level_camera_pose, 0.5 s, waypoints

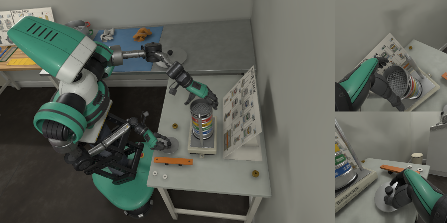R -170 1086 676, 78 63 4, 15 -13 -98, 21, tips 16 22 124, 15 72 125, 6 43 74, -10 40 66, -21 39 60. L 24 842 716, 1 100 -2, -95 1 32, 96, tips 15 24 118, 21 -119 117, 4 -116 120, -13 -113 118, -27 -110 98. Base. Camera 1113, -12 76 64, 99 16 0
R457771419578563504515487402021t500500500i500500500m500500500r500500500l500500500 L506710429501600498405501532096t500500500i500500500m500500500r500500500l500500500 B500500500

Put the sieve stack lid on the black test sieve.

R457771419577563504515487402020t499500501i500500501 L506703429501600498405501531096t500500499i500501500m500497498r500494497l499496496
